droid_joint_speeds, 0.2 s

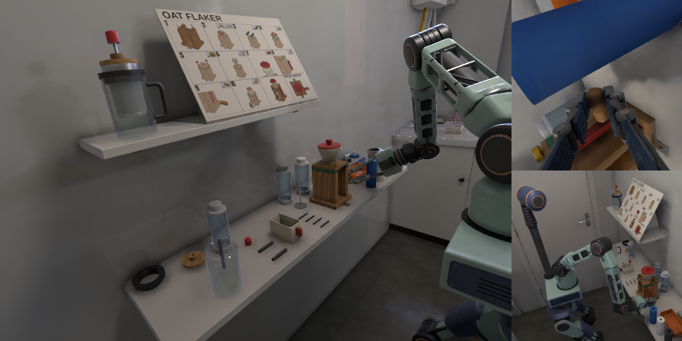R joints 39 52 -20 111 103 71 123, 509 -294 66, 84 27 -48, -50 0 -87, 23. Torso joints 356. Base. Camera 27 636 480, 71 -62 -33, -68 -73 -11

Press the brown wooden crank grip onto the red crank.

[-0.02, -0.03, 0.02, 0.07, 0.03, -0.02, -0.05, 1.00, 0.000, 0.000, 0.000, 0.00]
